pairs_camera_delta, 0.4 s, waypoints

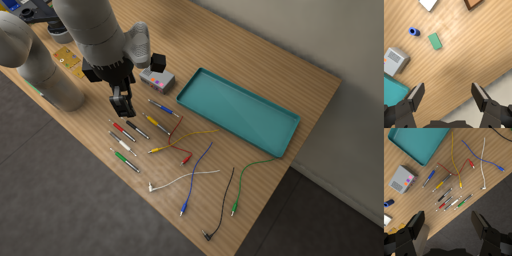R -143 -75 495, 2 40 92, 12 91 -40, 85. L -157 -468 693, 2 40 92, -12 -91 40, 85. Camera 654, -2 -40 -92

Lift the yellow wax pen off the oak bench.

R: position x=+7 y=+10 z=+23 rotation rx=-0.1 ry=+0.8 rz=+5.7 grip=-40 | L: position x=-5 y=+15 z=+3 rotation rx=+0.8 ry=-4.3 rz=-5.2 grip=-40
